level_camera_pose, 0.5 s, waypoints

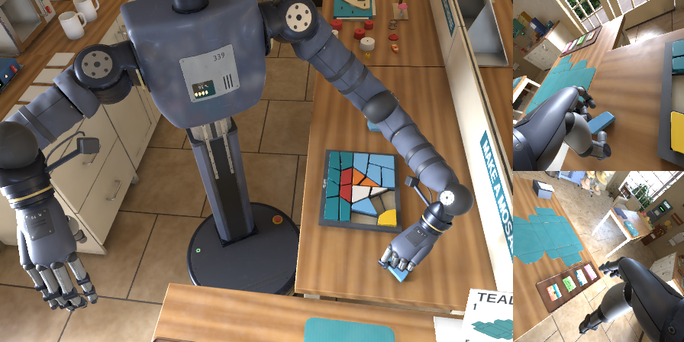R -337 573 297, 0 100 0, 37 0 -93, 96, tips 15 -12 123, 21 106 124, 4 106 125, -13 107 122, -28 104 102. L 269 948 473, -3 100 -1, 85 3 53, 30, tips 16 -16 107, 16 -79 107, 7 -43 74, -10 -40 66, -21 -39 59. Base. Camera 978, -7 76 64, 100 9 0
R416643324500600500537500407096t500500500i500500500m500500500r500500500l500500500 L567737368497600499585503553030t500500500i500500500m500500500r500500500l500500500 B500500500

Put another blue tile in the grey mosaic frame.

R416643325 L567739364498600499582502558031t500501500
